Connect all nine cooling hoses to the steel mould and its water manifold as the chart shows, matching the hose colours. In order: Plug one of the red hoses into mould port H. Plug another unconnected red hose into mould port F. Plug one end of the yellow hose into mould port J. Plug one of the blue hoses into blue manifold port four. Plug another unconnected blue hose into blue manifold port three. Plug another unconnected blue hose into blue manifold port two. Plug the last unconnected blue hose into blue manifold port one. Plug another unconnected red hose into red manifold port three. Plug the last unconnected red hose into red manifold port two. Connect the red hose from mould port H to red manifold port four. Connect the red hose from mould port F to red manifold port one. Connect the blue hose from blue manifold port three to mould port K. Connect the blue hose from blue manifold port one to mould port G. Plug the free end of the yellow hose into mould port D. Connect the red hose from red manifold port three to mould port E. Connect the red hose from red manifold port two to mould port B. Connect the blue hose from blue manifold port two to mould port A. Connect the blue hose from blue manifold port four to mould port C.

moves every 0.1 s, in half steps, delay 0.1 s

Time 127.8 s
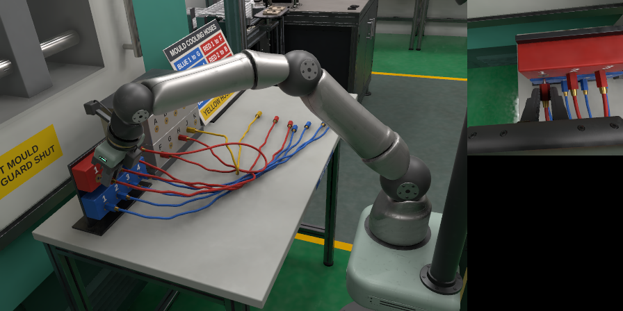C531 R418632448454586521541500591016e527587473

R486500508
R484500509
R482500509
R481500510
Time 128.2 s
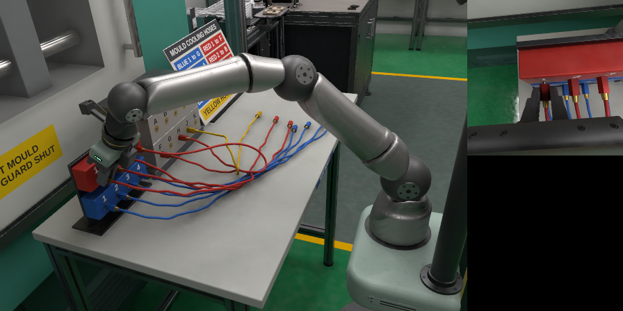C531 R416632449455587521541500591016e525590473

R481500510
hold
hold
R489500506
R493500504
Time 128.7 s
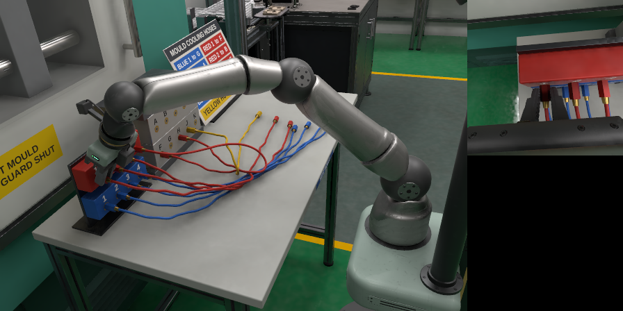C531 R415632450456587521541499591016e523591472

R496500502
R501500502
R503500501
hold
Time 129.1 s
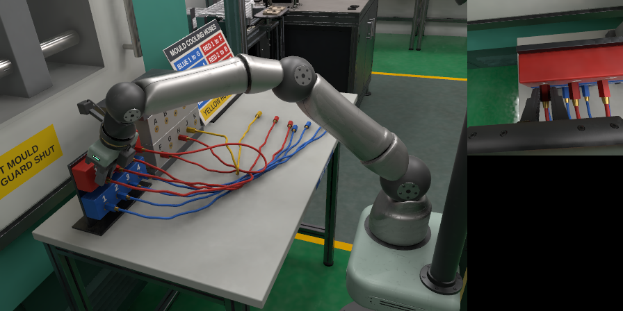C531 R415632450455587521541500591016e524590473

hold
R500500500500500500500
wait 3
R500500500500500500515
R500500500500500500513
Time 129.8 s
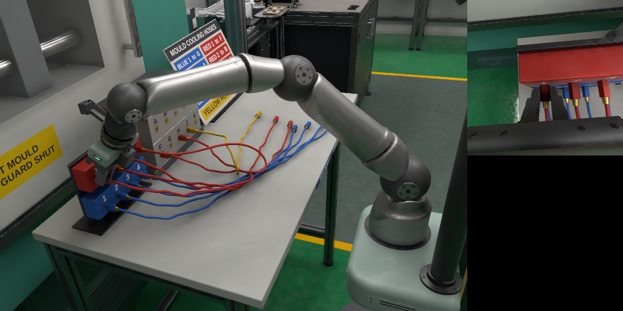C531 R415632450454586521541500591016e525590473

hold
hold
R505490497500502500500
R519470492500504500500
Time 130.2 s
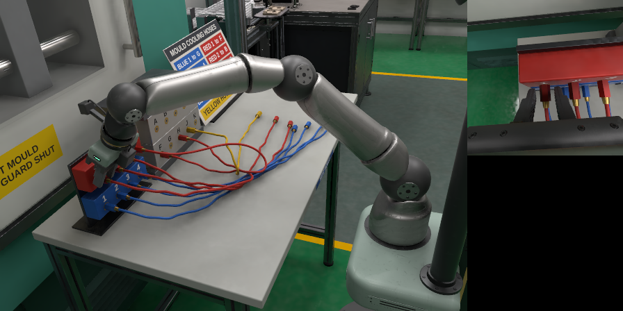C531 R415632450454586521541500591029e525590473

R538454498500508500500
R561458521500518500500
R579472546500526500500
R586486563500528500500
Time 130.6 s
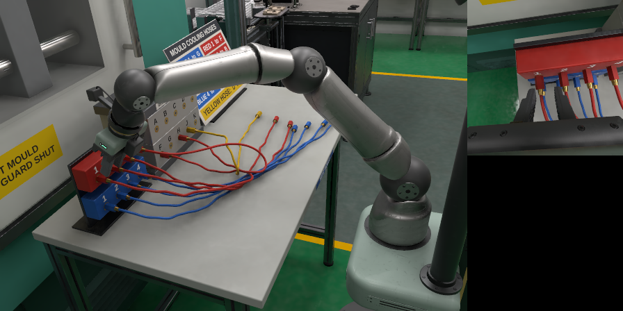C531 R423624451456586524548500588029e532584473

R589496568499528498500
R588500571499528498500
R588502571499528498500e581462507
R588502571499530498500e580468500
